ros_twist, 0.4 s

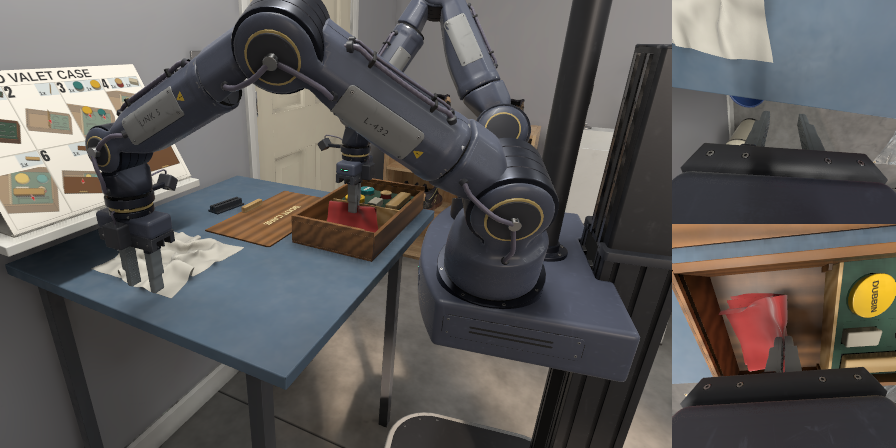R 372 -176 74, 0 1 -100, -16 -99 -1, 3. L 595 294 83, 0 0 -100, -99 11 0, 40. Base. Camera 106 796 451, 28 -88 -39, -95 -31 1

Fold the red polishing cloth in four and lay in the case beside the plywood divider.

right_twist: {linear: {x: -0.010, y: -0.063, z: -0.080}, angular: {x: 0.00, y: 0.00, z: 0.00}}
right_gripper: {position: 0.004}
left_twist: {linear: {x: 0.000, y: 0.000, z: 0.000}, angular: {x: 0.00, y: 0.00, z: 0.00}}
left_gripper: {position: 0.040}
cmd_vel: {linear: {x: 0.000, y: 0.000}, angular: {z: 0.000}}
